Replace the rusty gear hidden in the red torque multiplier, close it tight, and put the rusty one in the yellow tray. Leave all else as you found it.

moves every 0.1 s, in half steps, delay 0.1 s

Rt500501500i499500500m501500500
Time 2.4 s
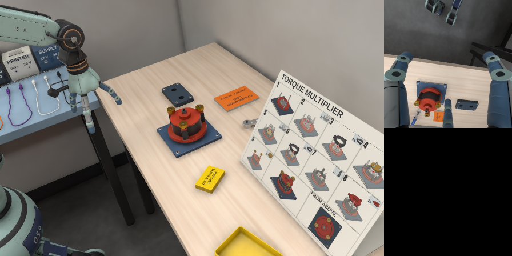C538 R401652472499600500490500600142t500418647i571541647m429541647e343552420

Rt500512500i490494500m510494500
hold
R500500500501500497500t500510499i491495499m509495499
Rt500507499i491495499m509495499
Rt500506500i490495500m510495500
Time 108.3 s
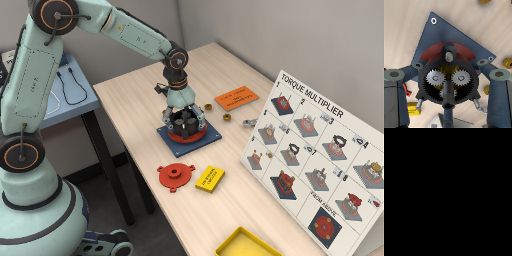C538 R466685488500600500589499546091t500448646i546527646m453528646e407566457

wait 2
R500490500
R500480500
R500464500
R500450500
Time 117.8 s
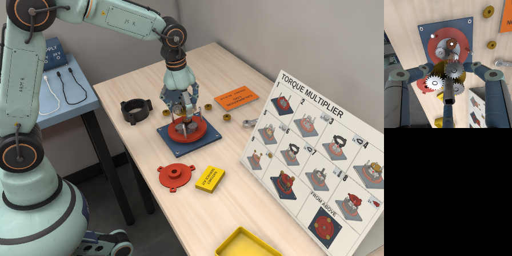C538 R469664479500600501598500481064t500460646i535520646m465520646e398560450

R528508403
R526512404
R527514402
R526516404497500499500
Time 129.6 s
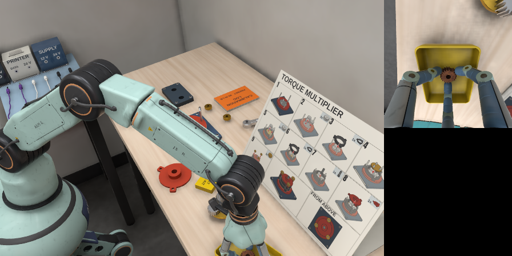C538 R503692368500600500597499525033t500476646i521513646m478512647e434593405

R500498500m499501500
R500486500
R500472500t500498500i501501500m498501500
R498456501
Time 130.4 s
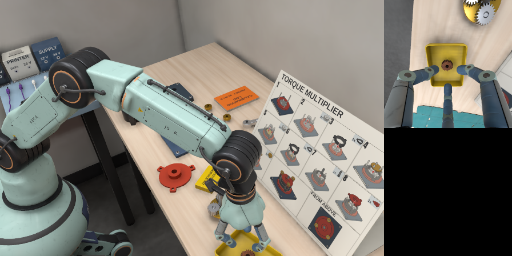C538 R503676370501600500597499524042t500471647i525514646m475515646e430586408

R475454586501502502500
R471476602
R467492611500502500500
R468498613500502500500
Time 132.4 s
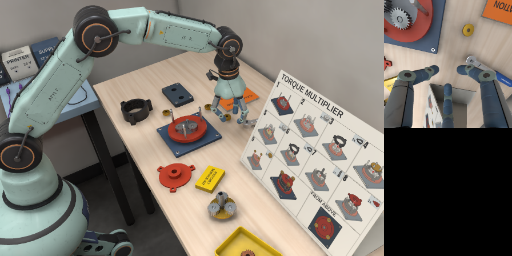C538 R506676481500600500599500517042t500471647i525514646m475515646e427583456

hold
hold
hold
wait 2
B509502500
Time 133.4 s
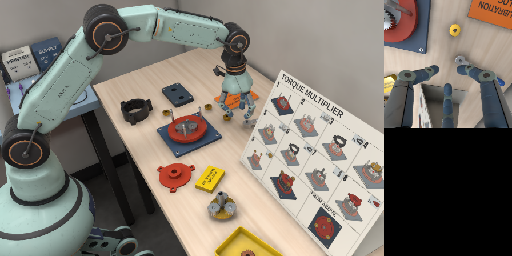C538 R513676486501600500599499517042t500471647i525514646m475515646e435584462

B549509500
B539507500
B525504500
hold
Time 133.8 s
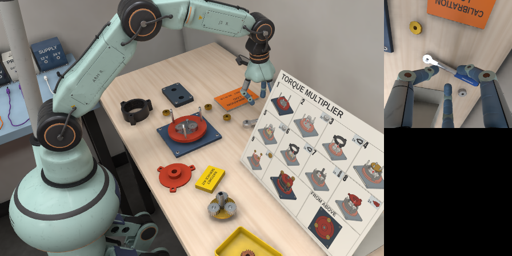C538 R532676500500600500599500517042t500471647i525514646m475515646e453584475

hold
hold
hold
hold
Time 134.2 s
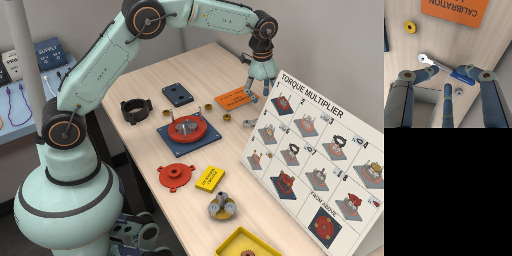C538 R533676501501600500599499517042t500471647i525514646m475515646e454584476

hold
hold
hold
hold
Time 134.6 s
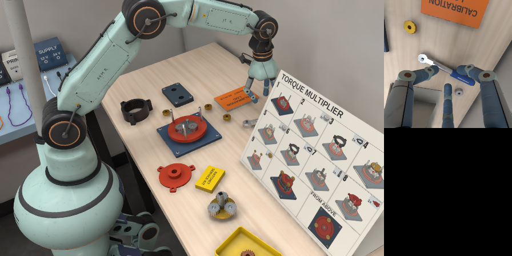C538 R533676501500600500599500517042t500471647i525514646m475515646e454584476

R517502501
R535504500
R557510493
R576516482
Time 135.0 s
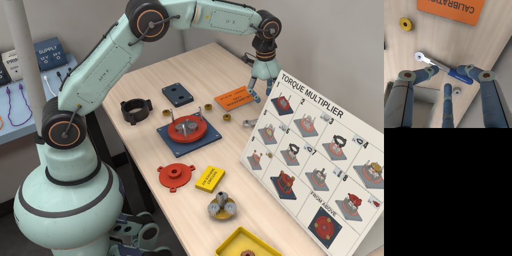C538 R537676501500600500599500517042t500471647i525514646m475515646e457587476

R581520467
R573522455
R562524444
R555526436
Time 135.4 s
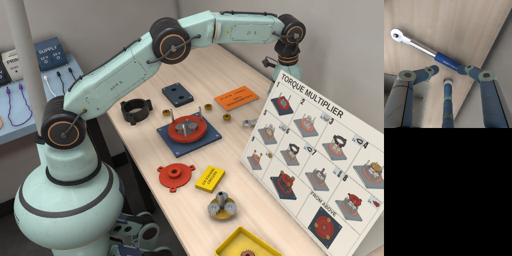C538 R553680495500600500598500517042t500471647i525514646m475515646e469606474

R539520446
R524514462
R511506484
R504502495498502501500
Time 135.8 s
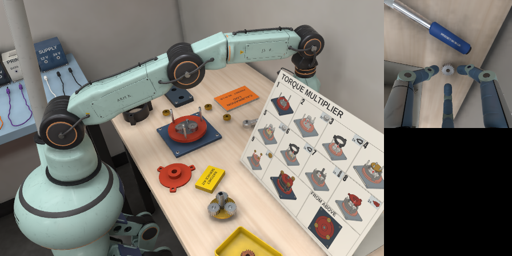C538 R562684484500600501598500517042t500471647i525514646m475515646e476621468

hold
hold
R501508502499516498500
R503520501501530497500
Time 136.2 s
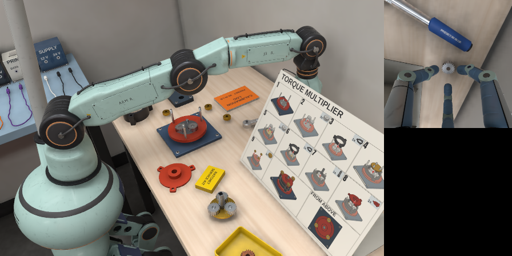C538 R562685483500600500599500517042t500471647i525514646m475515646e477625468

R503530501502522499500
R502536499
R500530500
R500520500t500505500i497498500m504498500
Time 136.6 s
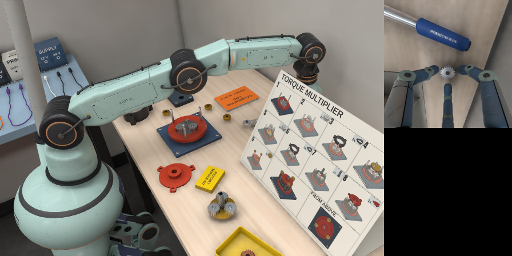C538 R563691483500600500600500502042t500471647i525514646m475515646e477625468

hold
Rt500505500i497498500
R500500500t500505500i497498500m504498500
Rt500505500i497498500m504498500
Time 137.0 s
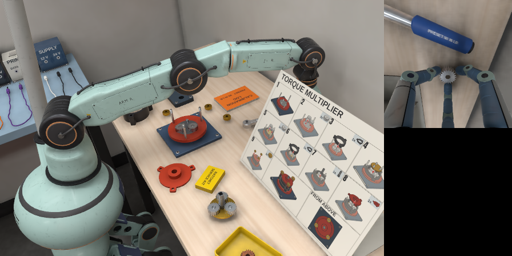C538 R563693483500600500600500502034t500476647i522513646m478513646e477625468

Rt500505500i497498500m504498500
Rt500499500i496498500m501499500
Rt500503498i496498498m504497498
Rt500510496i489494495m512493495
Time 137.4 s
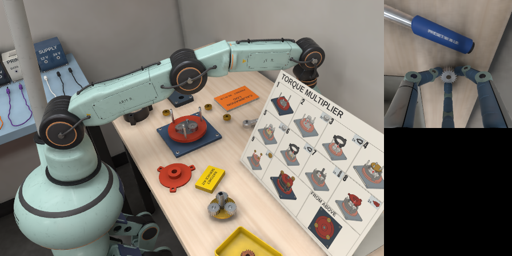C538 R562693483500600500600500502029t500479647i520511647m480512647e477624468

Rt500516493i483490491m519489490
Rt500516493i481489490m520489489
Rm519488489
hold
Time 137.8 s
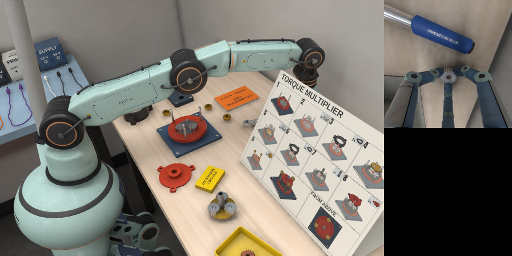C538 R563693483500600500600500502025t500481646i519510646m482511646e477625468

Ri481490490
hold
R500496500
R500486500
R500472500
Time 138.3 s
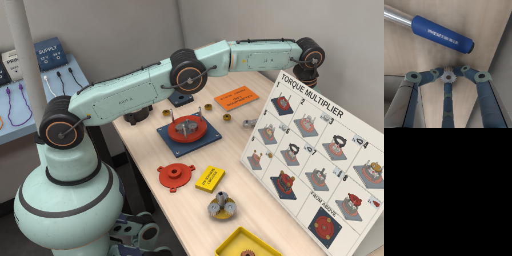C538 R563693483500600500600500502025t500481646i518510646m482511646e477624468

R495454503500498500500
R487442510500494500500
R465440526498490501500
R440446544498486501500
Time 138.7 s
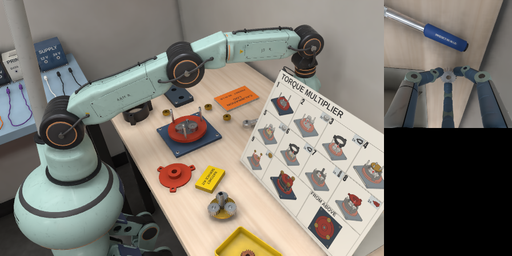C538 R561683485501600500600499505025t500481646i518510646m482511646e475619469

R419452556500484500500
R408458561500482500500
R400464559501480502500
R393470556501480502500
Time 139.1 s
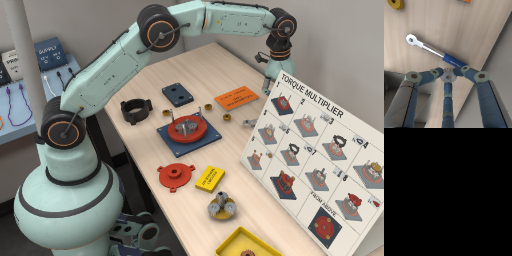C538 R543673497501600500598499518025t500481646i518510646m482511646e462593474

R390474551499482503500i481491490
R388478547499482503500
R388484543499482503500
R387486538501482502500
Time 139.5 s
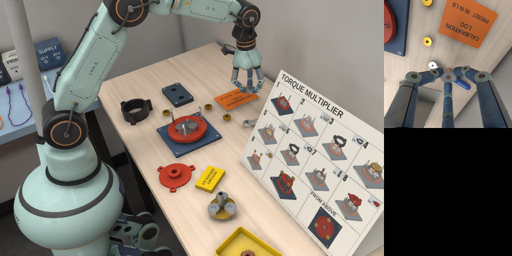C538 R519667507501600500595499532025t500481646i518510646m482511646e445575476

R392490533501482502500
R403492526499484503500
R427496519499488503500
R458498512499494503500
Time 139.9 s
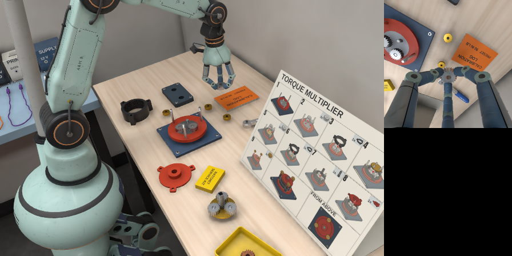C538 R496665514501600500590499543025t500481646i518510646m482511646e429564475

R480500505
R494500501501498502500
hold
hold
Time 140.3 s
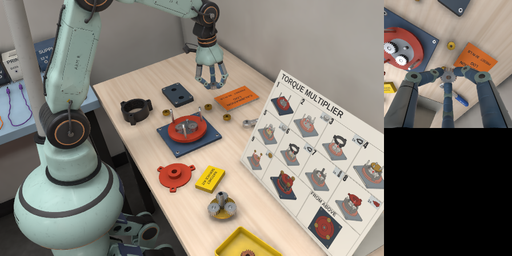C538 R492665515500600500589499545025t500481646i518510646m482511646e426562475

B499500500
B492498500
B478495500
B463492500
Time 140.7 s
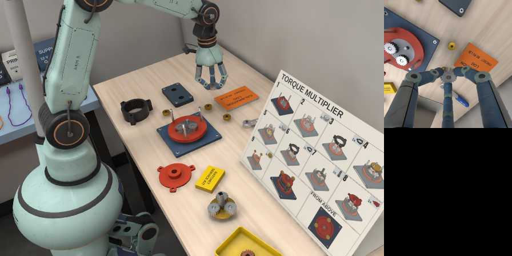C538 R491666514500600500589500545025t500481646i518510646m482511646e425562474

B452490500
B448490500
B451490500
B460492501
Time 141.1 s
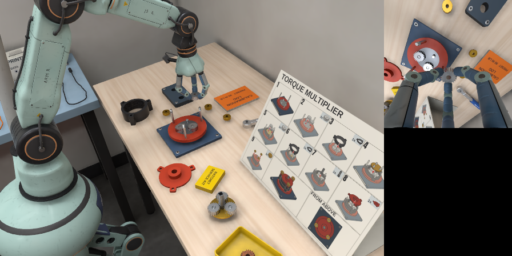C538 R474665500500600500589500545025t500481646i518510646m482511646e410562462

B474495501
hold
hold
hold
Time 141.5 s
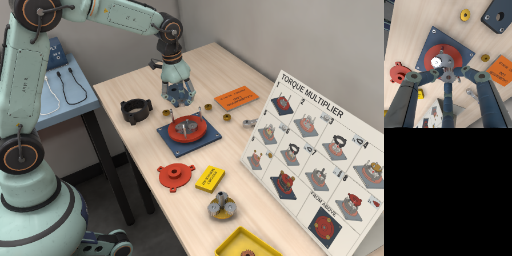C538 R466665494501600500589499546025t500481646i518510646m482511646e400562454

hold
hold
hold
hold
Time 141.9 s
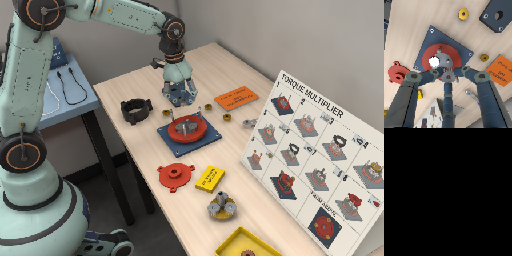C538 R467665495500600500589500546025t500481646i518510646m482511646e401562455

hold
hold
R499510498
R502526499
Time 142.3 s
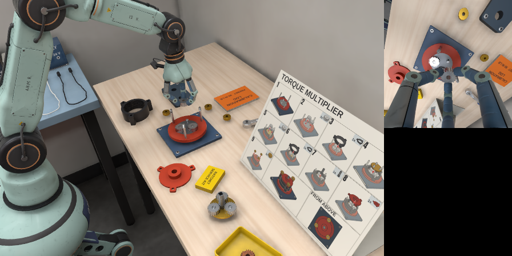C538 R467665495500600500589500546025t500481646i518510646m482511646e401562455

R502546499
R500558500
R500550500
R500534500
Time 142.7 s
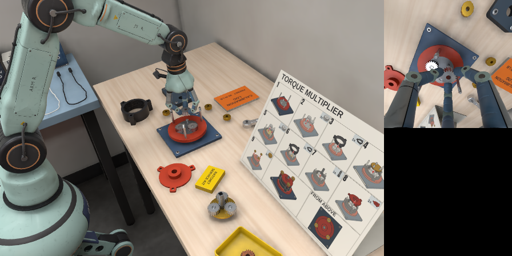C538 R467676495500600500589500546025t500481646i518510646m482511646e404564457

R500518500
hold
Ri480491489m519488489
hold
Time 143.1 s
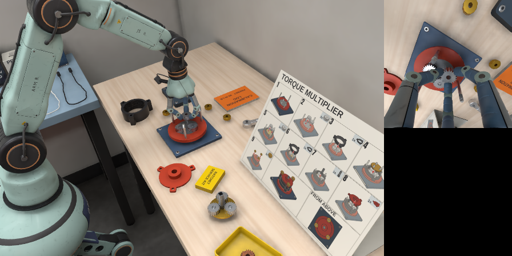C538 R467679495500600500589500546025t500481646i518510646m482511646e406566458

R500500500500502500500
R499504498500504500500
R499508498500506500500
R500510500
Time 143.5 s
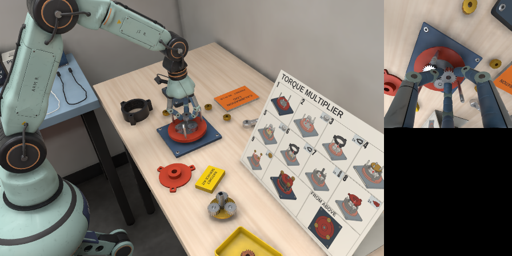C538 R467680494500600500590500544025t500481646i518511646m481511646e406566458

R498510501500502500500
R498510501
R500508500
hold
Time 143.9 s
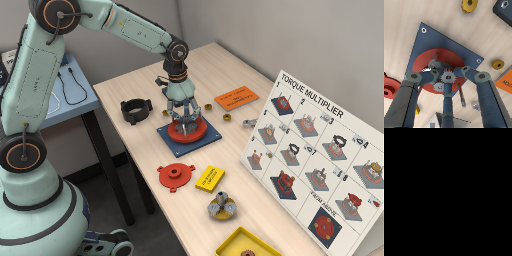C538 R467682495500600500591500542025t500481646i518511646m481511646e407567458

hold
hold
R500506500
R500512500
R500512500i482490490m520489489
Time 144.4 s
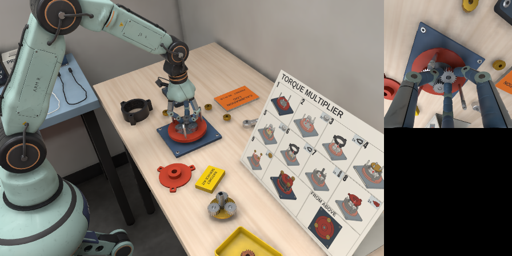C538 R467683494500600500591500542025t500481646i518511646m481511646e407567459

R500510500t500511495i486493493m515491492
Rt500504499i495497498m505497498
Rt500499500i501501500m499500500
Rt500497500i502502500m497501500
Rt500496500i502502500m497501500
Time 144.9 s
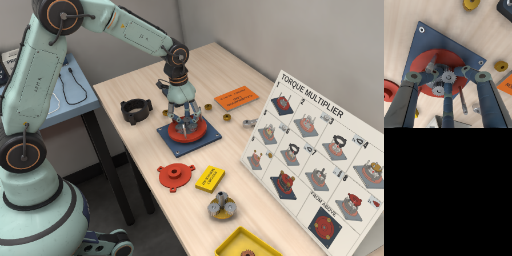C538 R467685494500600500591500542027t500480646i519511646m481512646e408568459

hold
hold
R499486498i499500500m497500500
R499472498
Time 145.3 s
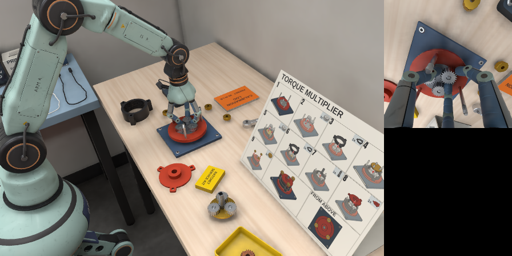C538 R467685495500600500591500542032t500477646i521513646m479513646e408568459

R500458500t500499500i500499500
R500450500t500498500i501500500m500500501
R500446500
R501446497500502500500t500493500i506503500m496503500
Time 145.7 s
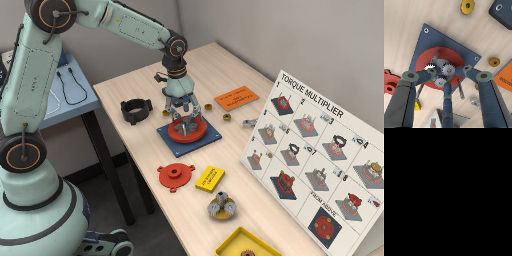C538 R466676494500600500591500542034t500476646i521512646m477513646e405565457

R504450484500506500500t500482500i516509501m486509500
R510458463500510500500t500477500i521512501m481512500
R519470432500514500500
R526482404498518501500
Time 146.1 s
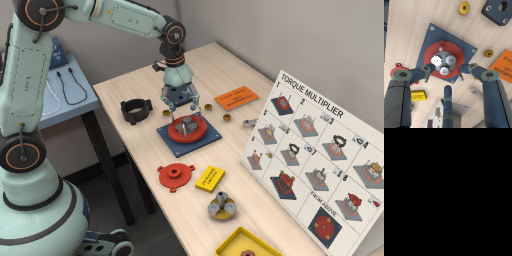C538 R468666490501600500592499539064t500459647i534520647m466520647e400561453

R528490389498522501500
R531498385500522500500
R531502385500522500500
R530504384498522501500
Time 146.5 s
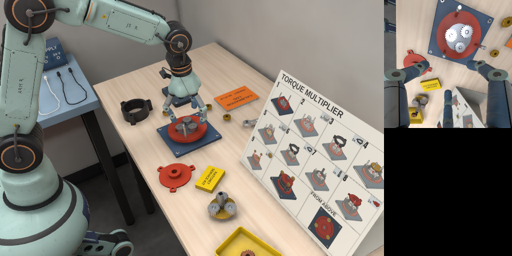C538 R474663468500600501597500524082t500451647i543525647m458525647e399560447

R530504384497522499500
R531504385497522499500
R531506385497522499500
R531508382497524499500
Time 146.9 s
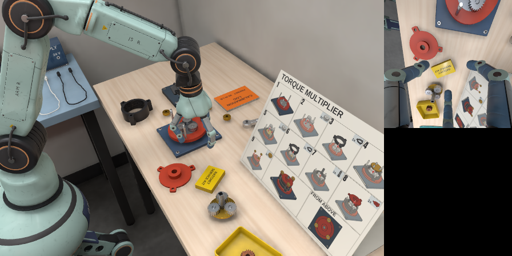C538 R480664443500600501600500508083t500451647i543525647m458525647e403561440

R530510388498522501500
R530512388498522501500
R528520396499520498500
R523528415499518498500
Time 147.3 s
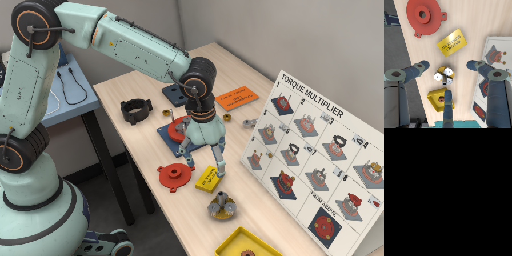C538 R487666418499600501600501491083t500451647i543525647m458525647e411565433

R516530446497514499500
R508526474497508499500
R502516492
hold
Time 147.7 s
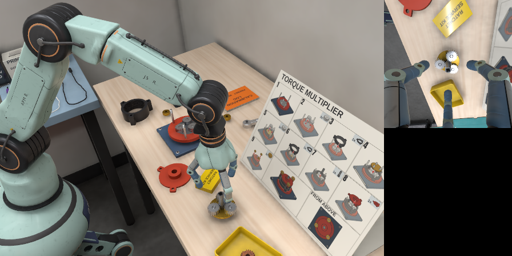C538 R491672405500600500598500480083t500451647i543525647m458525647e417569427

R500500500
hold
R500502500
R501514502
R501528502
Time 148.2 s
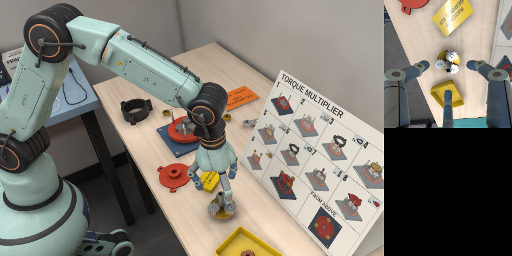C538 R491673404500600500598500480083t500451647i543525647m458525647e417569427

R501548502
R500562500
R500562500
R500554500
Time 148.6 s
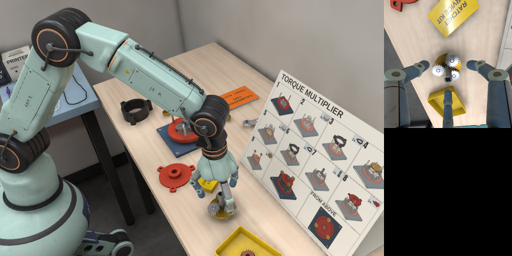C538 R491683405500600500598500480083t500451647i543525647m458525647e421573426

R500540500
R500524500
R500510500
hold
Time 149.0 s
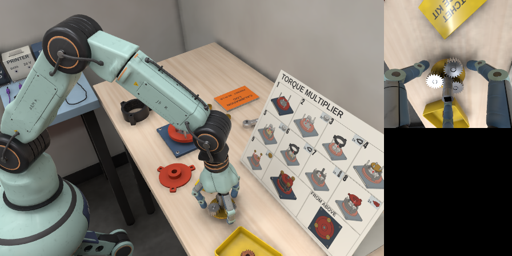C538 R491691405500600500598500480083t500451647i543525647m458525647e425576425

hold
Rt500506500i495497500m505497500
Rt500503500i497498500m503498500
Rt500513498i484490497m516490497
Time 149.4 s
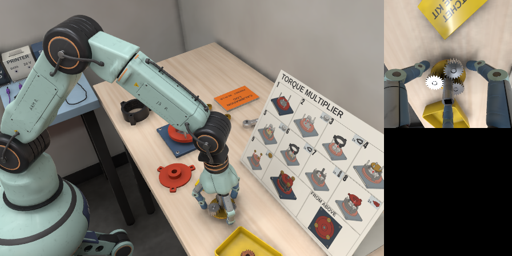C538 R491692405500600500598500480078t500453647i541524647m459524647e425576425

Rt500505500i496497500m504497500
Rt500505500i499500500m499500500
Rt500510499i486492497m514492497
Rt500522494i471484489m529484489
Rt500531489i461477480m540478480
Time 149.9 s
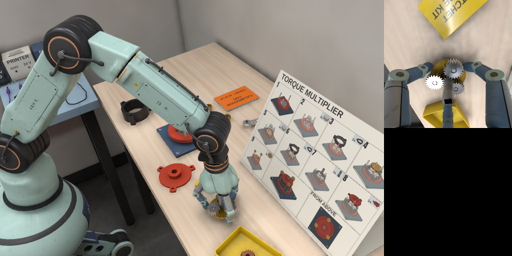C538 R491692405500600500598500480067t500459647i536521647m463521647e425576425

Ri462478481
Rm538479481
Ri462479481
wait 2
R500490500
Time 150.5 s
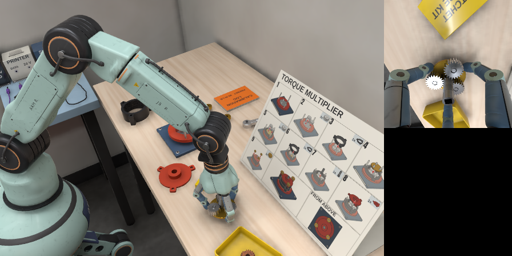C538 R491692405500600500598500480064t500460646i535520646m465520646e425576425

R501478502
R498458508
R494442518
R487434541
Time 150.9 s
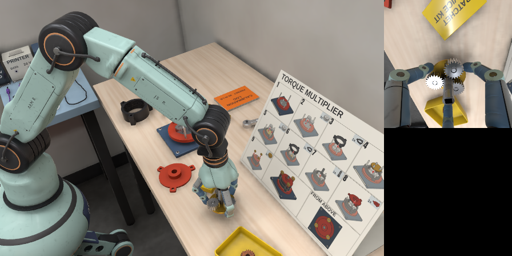C538 R491686406500600500598500480064t500460646i535520646m465520646e423574426

R481436565
R476446583
R474458591
R474468596
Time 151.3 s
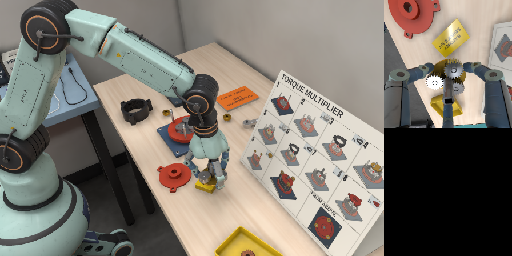C538 R486674420500600500598500480064t500460646i535520646m465520646e414567433

R472474597
R472478599
R472478599
R472480599
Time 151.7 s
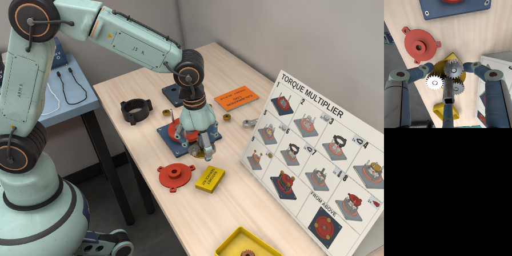C538 R480669442500600499598500480064t500460646i535520646m465520646e406562440

R471480598
R472480597
R472482597
R473484598i462480481
